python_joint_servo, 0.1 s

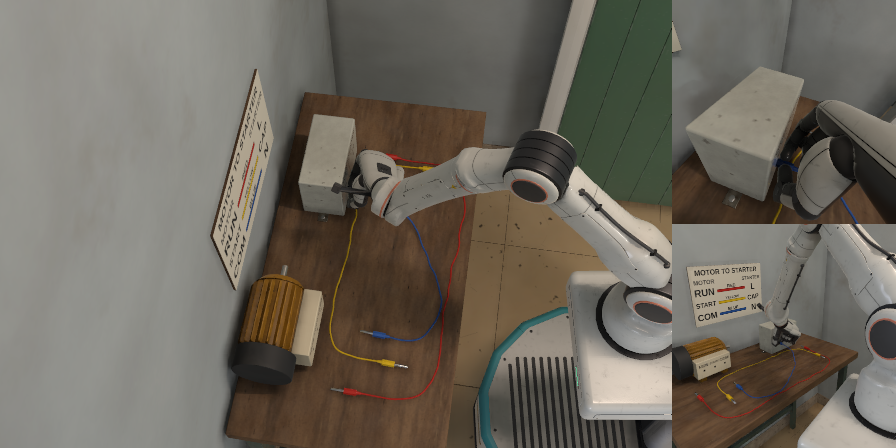R joints 25 43 103 100 -34 -10, 646 -377 49, 40 -6 -91, -16 -99 0, 0, tips 21 53 154, 26 80 157, 9 64 89, -14 61 80, -31 60 72. Torso joints 575. Base. Camera 550 621 1848, 6 -45 -89, -100 -2 -6
arm.servo_j([0.437, 0.754, 1.791, 1.750, -0.593, -0.169])
arm.gripper.move(0.000)
arm.move_thumb(0.021, 0.053, 0.154)
arm.move_index(0.026, 0.080, 0.157)
arm.move_middle(0.009, 0.064, 0.089)
arm.move_ring(-0.014, 0.061, 0.080)
arm.move_little(-0.031, 0.060, 0.072)
torso.move(0.575)
base.move(0.000, 0.000, 0.000)

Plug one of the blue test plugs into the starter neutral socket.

arm.servo_j([0.439, 0.742, 1.810, 1.723, -0.588, -0.148])
arm.move_thumb(0.028, 0.072, 0.144)
arm.move_index(0.030, 0.059, 0.144)
arm.move_ring(-0.014, 0.061, 0.079)
arm.move_little(-0.030, 0.060, 0.072)
base.move(0.000, 0.000, 0.001)
